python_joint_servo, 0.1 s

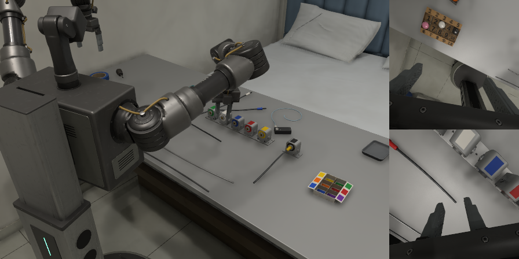R joints 110 28 -117 88 -69 23 111, 579 -239 107, -3 10 -99, 62 -78 -10, 36. L joints -30 147 48 99 -83 46 139, 475 338 354, 0 0 -100, 0 -100 0, 110. Torso joints 652. Base. Camera -586 -794 861, 73 43 -54, 49 -87 -3
right.servo_j([1.918, 0.493, -2.046, 1.531, -1.198, 0.394, 1.939])
right.gripper.move(0.036)
left.servo_j([-0.517, 2.560, 0.840, 1.720, -1.451, 0.806, 2.432])
left.gripper.move(0.110)
torso.move(0.652)
base.move(0.000, 0.000, 0.000)

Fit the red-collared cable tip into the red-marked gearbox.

right.servo_j([1.907, 0.338, -2.041, 1.467, -1.186, 0.408, 1.876])
left.servo_j([-0.517, 2.558, 0.840, 1.722, -1.451, 0.806, 2.433])
